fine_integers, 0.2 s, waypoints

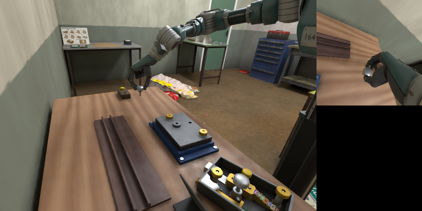R 616 -230 107, 1 0 -100, 97 -25 1, 22, tips 15 28 124, 24 65 125, 5 65 125, -10 42 56, -22 42 51. Base. Camera 667 450 361, -17 -88 -45, -98 17 4
61583,-23011,10697,24787,19180,60,2196,1472,2837,12373,2408,6546,12506,493,6521,12477,-1006,4222,5588,-2200,4205,5069,0,0,0

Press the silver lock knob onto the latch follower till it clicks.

59227,-18469,11280,24857,19250,84,781,1881,5798,11203,2172,5144,12036,514,5206,11937,-1057,4172,5626,-2130,4122,5100,17,-4,-11
